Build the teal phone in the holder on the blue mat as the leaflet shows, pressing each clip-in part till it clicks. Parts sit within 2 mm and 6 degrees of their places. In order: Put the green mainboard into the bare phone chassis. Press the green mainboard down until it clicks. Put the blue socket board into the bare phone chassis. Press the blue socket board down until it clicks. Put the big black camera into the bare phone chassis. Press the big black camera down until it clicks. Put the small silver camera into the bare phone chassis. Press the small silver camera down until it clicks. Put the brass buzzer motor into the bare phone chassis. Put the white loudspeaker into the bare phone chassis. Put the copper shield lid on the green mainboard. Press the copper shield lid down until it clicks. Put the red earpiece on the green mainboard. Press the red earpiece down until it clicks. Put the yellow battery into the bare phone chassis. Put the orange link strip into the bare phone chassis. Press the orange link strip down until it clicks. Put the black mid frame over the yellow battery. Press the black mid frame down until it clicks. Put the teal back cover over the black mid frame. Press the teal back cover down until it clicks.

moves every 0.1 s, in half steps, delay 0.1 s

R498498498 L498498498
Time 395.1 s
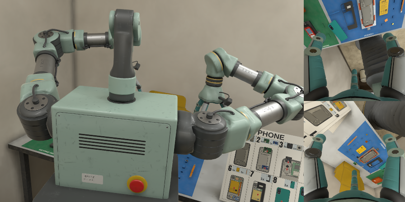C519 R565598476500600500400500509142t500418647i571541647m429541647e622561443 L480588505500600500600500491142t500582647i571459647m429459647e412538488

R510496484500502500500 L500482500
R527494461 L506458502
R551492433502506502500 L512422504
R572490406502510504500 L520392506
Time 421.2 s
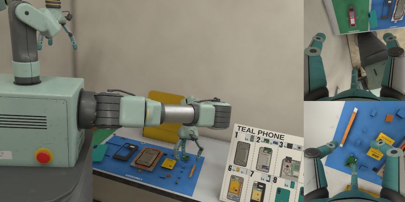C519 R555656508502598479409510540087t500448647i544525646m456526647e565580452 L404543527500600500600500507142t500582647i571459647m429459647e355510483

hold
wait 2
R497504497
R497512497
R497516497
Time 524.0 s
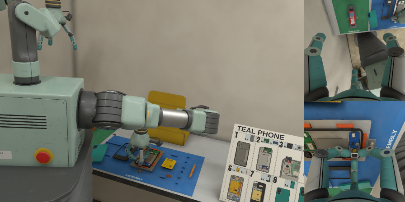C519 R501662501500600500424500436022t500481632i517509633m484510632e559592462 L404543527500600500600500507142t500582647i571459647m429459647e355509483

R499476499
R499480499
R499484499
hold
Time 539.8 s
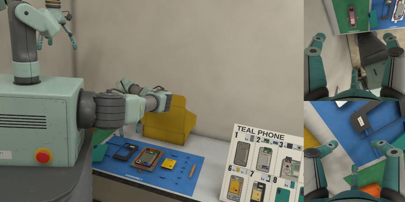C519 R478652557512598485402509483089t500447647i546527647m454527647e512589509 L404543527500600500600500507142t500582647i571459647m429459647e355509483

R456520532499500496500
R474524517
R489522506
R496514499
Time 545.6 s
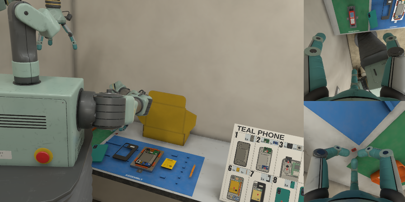C519 R467662575500600500402500521020t500479633i515508633m486508633e498597511 L404543527500600500600500507142t500582647i571459647m429459647e355509483

Rt500502499i496498498m504498498
Rt500506495i489494492m510494493
Rt500501500i500500499m499500500
Ri503502502m497502502
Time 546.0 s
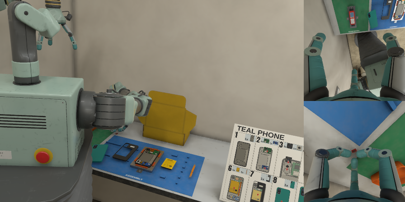C519 R467663575500600500402500520007t500485630i508505629m491505629e498597511 L404543527500600500600500507142t500582647i571459647m429459647e355509483

hold
hold
R499502496t500498500i503502500m497502500
R499506496500502500500m497501500
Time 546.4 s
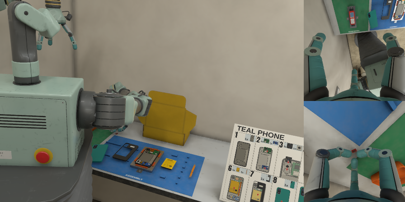C519 R467663575500600500402500520016t500484633i514508633m486508632e498597511 L404543527500600500600500507142t500582647i571459647m429459647e355509483

R500514494t500498500i502501500m498501500
R500516494
R500518494
R500516497
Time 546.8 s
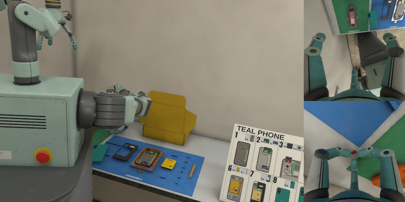C519 R467665574500600500402500521020t500482632i515509632m485509632e498599511 L404543527500600500600500507142t500582647i571459647m429459647e355509483

R500512497
R500508497
hold
hold
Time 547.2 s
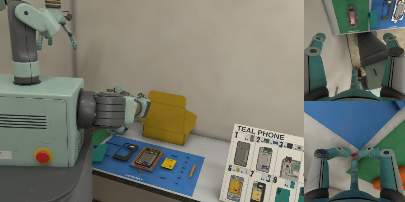C519 R467668574500600500402500521020t500482632i515509632m485509632e497600511 L404543527500600500600500507142t500582647i571459647m429459647e355509483

hold
Rt500505500i496497500m504498500
hold
Rt500505500m504498500
Rt500504500i496498500m504498500
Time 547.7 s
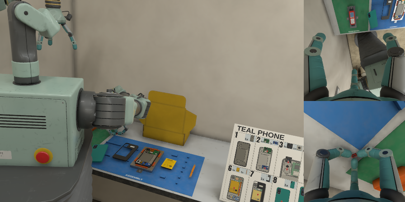C519 R467668574500600500402500521013t500486632i512507632m487507632e497600511 L404543527500600500600500507142t500582647i571459647m429459647e355509483

Rt500504500i496498500m504498500
Rt500504500i496498500m504498500
Rt500501499i498499499m502499499
Rt500502497i496498496m504497496
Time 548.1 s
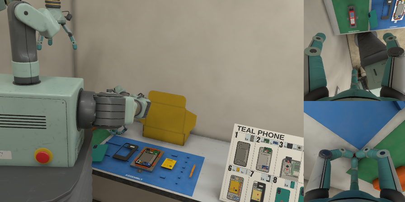C519 R467668574500600500402500521008t500488633i510506633m489507634e497600511 L404543527500600500600500507142t500582647i571459647m429459647e355509483

hold
hold
Ri497499498
hold
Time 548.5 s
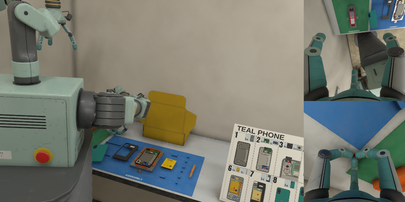C519 R467668574500600500402500521008t500488632i510506632m489506632e497600511 L404543527500600500600500507142t500582647i571459647m429459647e355509483

hold
hold
R500494497
R500488497
R500480497
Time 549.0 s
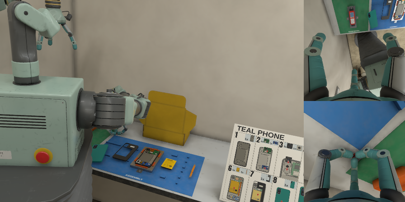C519 R467668574500600500402500521008t500488632i510506632m489506632e497600511 L404543527500600500600500507142t500582647i571459647m429459647e355509483

R499470496
R501462493501498499500
R504456490501492499500
R514454483500484500500
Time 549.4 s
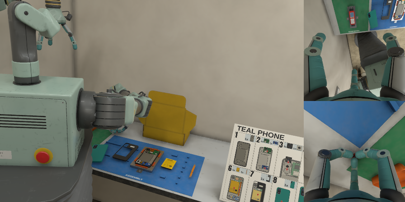C519 R467663574500600500402500520008t500488632i510506632m489506632e499598511 L404543527500600500600500507142t500582647i571459647m429459647e355509483

R528460472500476500500
R541470459500466500500
R550480451500456500500
R560488444500446500500
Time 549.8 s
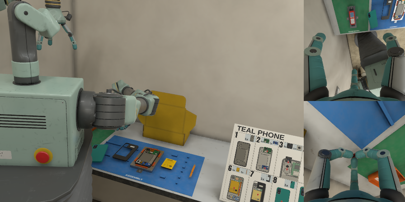C519 R472658569500600500400500504008t500488632i510506632m489506632e509595508 L404543527500600500600500507142t500582647i571459647m429459647e355509483

R565494438500434500500i498498499
R571496433500424500500
R574496430500416500500
R575496428499412501500
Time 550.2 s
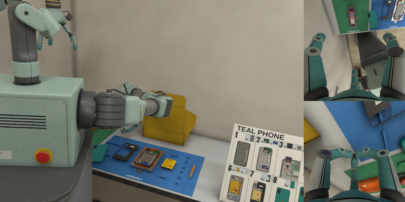C519 R485658559500600501408500461009t500488632i511505632m489506632e524594501 L404543527500600500600500507142t500582647i571459647m429459647e355509483

R575498428497408500500
R574496430499406499500
R574498430499406499500
R575496431500406500500
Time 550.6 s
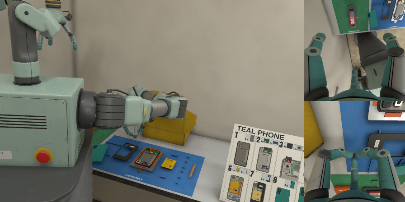C519 R495658549500600500433500426009t500488632i511505632m489506632e537590493 L404543527500600500600500507142t500582647i571459647m429459647e355509483

R577496427500406500500
R578496426500408500500
R580496424500412500500
R577498427499420499500
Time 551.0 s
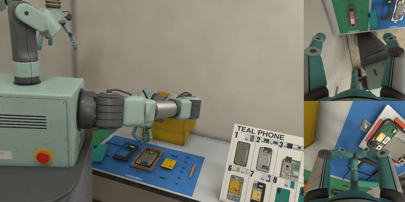C519 R509658537500600500482500402009t500488632i511505632m489506632e549586481 L404543527500600500600500507142t500582647i571459647m429459647e355509483

R570498434500432500500
R561500442499444499500
R551502452500458500500
R540506461500470500500
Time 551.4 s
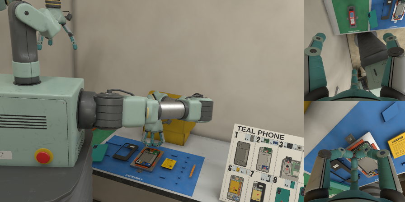C519 R518658529500600500510500400009t500488632i511505632m489506632e556584471 L404543527500600500600500507142t500582647i571459647m429459647e355509483

R526512472500482500500
R514514483500490500500
R506512492
hold
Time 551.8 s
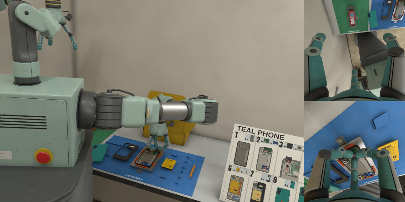C519 R522661526500600500518500402009t500488632i511505632m489506632e558584467 L404543527500600500600500507142t500582647i571459647m429459647e355510483

hold
R499498499
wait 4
R497496500
hold
hold
R497500500500502500500
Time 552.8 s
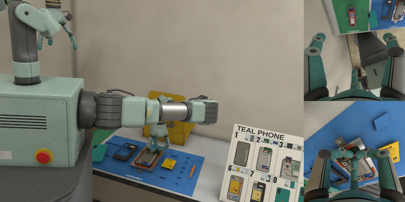C519 R522661526500600500518500402009t500488632i511505632m489506632e558584467 L404543527500600500600500507142t500582647i571459647m429459647e355509483

R496502499500504500500
R496506499
R497506497500504500500
R499506499
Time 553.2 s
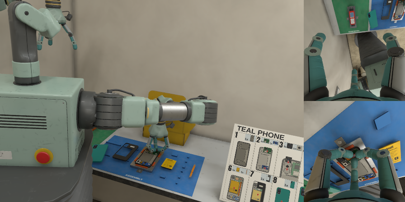C519 R522662526500600500516500401009t500488632i511505632m489506632e558584468 L404543527500600500600500507142t500582647i571459647m429459647e355509483

hold
hold
hold
hold
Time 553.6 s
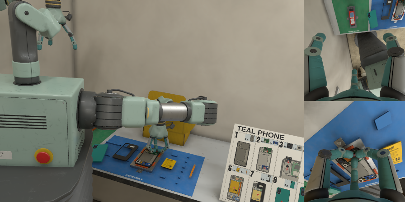C519 R522663526500600500515500401008t500488632i511506633m489506632e558585468 L404543527500600500600500507142t500582647i571459647m429459647e355509483

R499500499500504500500
R500498497500506500500
R500498497500506500500
R500498497500504500500
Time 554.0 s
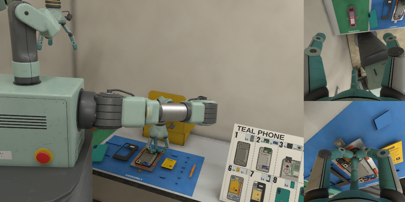C519 R522663526500600500513500401008t500488632i511506632m489506632e558585468 L404543527500600500600500507142t500582647i571459647m429459647e355510483

hold
R500498497500502500500
hold
hold
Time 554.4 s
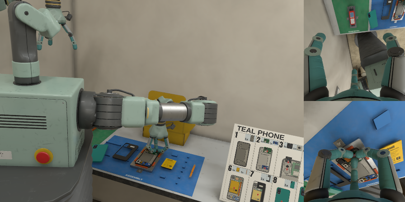C519 R522663526499600500512500401009t500488632i511506632m489506632e558585468 L404543527500600500600500507142t500582647i571459647m429459647e355510483

hold
Rt500501499i498499499m502499499
Rt500501500i499500500m501500500
Rt500498500i501501500m499501500
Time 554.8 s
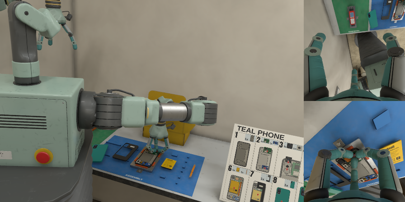C519 R522663526499600500512500401009t500488632i511505632m489506632e558585468 L404543527500600500600500507142t500582647i571459647m429459647e355509483

Rt500497500i503501500m498501500
hold
Rt500499500i502501500m498501500
hold
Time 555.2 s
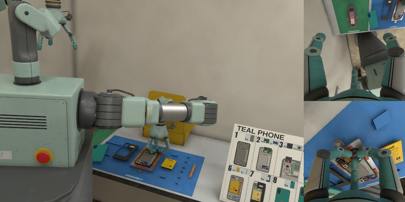C519 R522663526499600500512500401014t500485632i514507632m488507632e558585468 L404543527500600500600500507142t500582647i571459647m429459647e355509483

Rm498501501
R496494499
R497492497
R497488497m499501501
R499486499
R499486499
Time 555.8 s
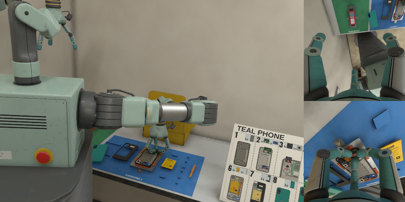C519 R522662526499600500512500401014t500485632i514507632m486507632e558584468 L404543527500600500600500507142t500582647i571459647m429459647e355509483

Rt500499500i500501500
R499492499
hold
hold
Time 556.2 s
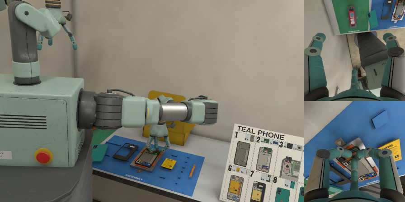C519 R522661526499600500512500401015t500484632i514508632m486508633e558584467 L404543527500600500600500507142t500582647i571459647m429459647e355509483

hold
Rt500504500i497498500m504498500
R497498497t500505500i496498500
Ri496498500m504498500
R497500497t500504500i496498500m505497500
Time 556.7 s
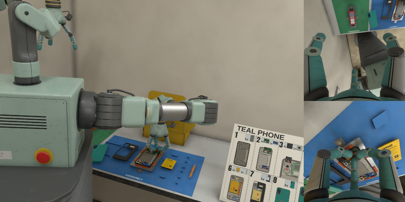C519 R522661526499600500512500401009t500488632i511506633m489506633e558584468 L404543527500600500600500507142t500582647i571459647m429459647e355509483

R497500497t500504500i496498500
R497500497t500504500i496498500m505497500
R497502497t500504500i496497500m504498500
R497506497t500502499i496498498m504498497
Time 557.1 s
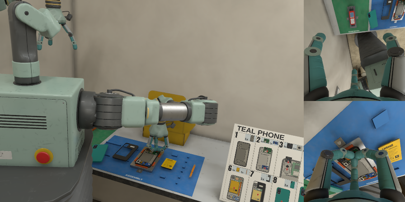C519 R522661526499600500512500401000t500492633i507504633m493504634e558584468 L404543527500600500600500507142t500582647i571459647m429459647e355509483

R497510497t500503498i496498497m504497496
R499514499i496498497m505497497
R499520499
R499524499t500507496i490494493m510494493
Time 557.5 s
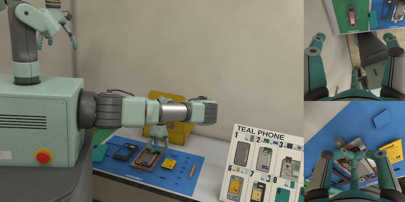C519 R522662526499600500512500401000t500493632i507504633m494504633e558585468 L404543527500600500600500507142t500582647i571459647m429459647e355509483

R499530499t500517487i478487479m522487479
R499536499t500524478i470483464m530483463
R500536497t500524478i470483463m530482462
R500538497
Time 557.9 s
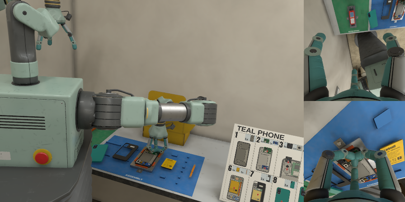C519 R521663526499600501512501401000t500495630i506504631m495504631e557585468 L404543527500600500600500507142t500582647i571459647m429459647e356510483

hold
R500536497
R500526497
R501514496
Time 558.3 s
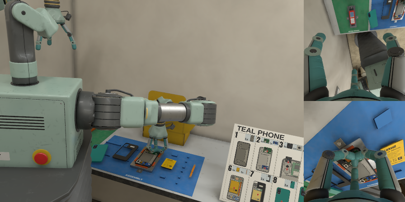C519 R521663526500600501512501401000t500495630i506504631m495504631e557585468 L404543526500600500600500507142t500582647i571459647m429459647e356510483

R500498497
R500482497
R500464497
R499450496t500523477i471482462m530482461
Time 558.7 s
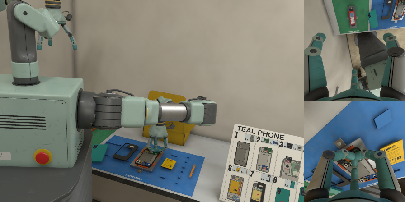C519 R522662526500600500512500401000t500495631i506504632m495504632e557585468 L404544528500600499600500507142t500582647i571459647m429459647e356510483

R497450494i470483461m530482460
R497464494t500524476
R497478497
hold
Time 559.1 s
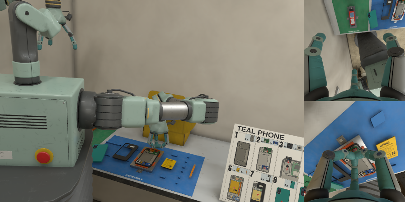C519 R521656526499600500512500401000t500495632i505504632m495504632e558582467 L404543527500600500600500507142t500582647i571459647m429459647e355509483

hold
Rt500522477i471483463m529483462
Rt500519481i474485469m526485468
Rt500515485i478488476m523487475
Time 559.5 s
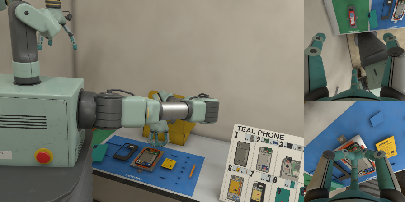C519 R522655526499600500512500401000t500495632i505503632m495504632e558582467 L405543527500600500600500507142t500582647i571459647m429459647e355509483

Rt500512489i482490482m519490481
Rt500508492i486493487m514493487
R501498496t500505494i489496490m511495490
R509498486501506499500t500497499i498500496m502501496
